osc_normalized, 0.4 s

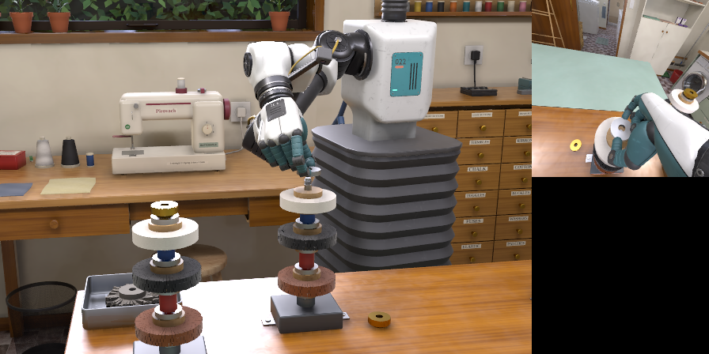R 582 -469 263, 20 36 -91, 88 -48 0, 21, tips 17 23 107, 17 72 108, 6 45 62, -10 43 56, -22 42 51. Base. Camera 1610 -899 551, -92 31 -25, 32 95 0

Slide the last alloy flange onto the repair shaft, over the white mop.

[-0.009, -0.004, -0.042, 0.000, 0.000, 0.000, 0.88, 0.000, 0.000, 0.000, 0.000, 0.000, 0.000, 0.000, 0.000, 0.000, 0.000, 0.000, 0.000, 0.000, 0.000, 0.000, 0.000, 0.000, 0.000]
